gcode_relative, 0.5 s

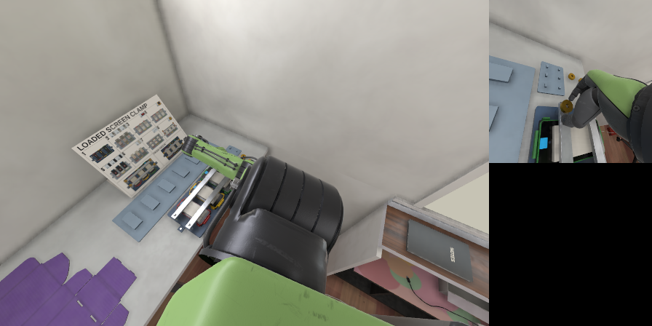R 395 -529 65, 2 2 -100, -58 -82 -3, 22, tips 15 21 124, 15 73 126, 6 44 74, -10 40 66. Base. Head -68 53. Camera 78 -70 781, 23 -56 -79, -93 -37 0

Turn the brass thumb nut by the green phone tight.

G91 G1 X5.6 Y-2.3 Z1.8 A-1.4 B-1.1 C16.1 S21.0
M100 (thumb) 0.0 1.5 1.1
